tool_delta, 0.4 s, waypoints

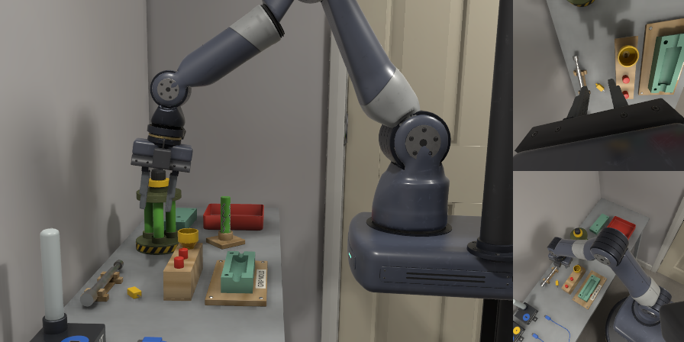R -194 245 1020, -15 99 -2, 98 15 14, 38. Base. Camera 402, 0 17 99, 100 -1 0

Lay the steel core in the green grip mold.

R442427567507504525500 B500500500
